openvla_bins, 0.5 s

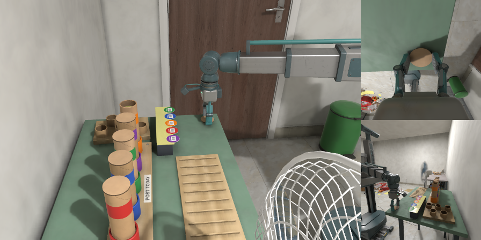R 107 -10 1148, 0 86 52, -9 -51 85, 52. Base. Camera 599, 0 -86 -51

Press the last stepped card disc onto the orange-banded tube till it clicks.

98 90 77 128 128 128 117 128 128 128
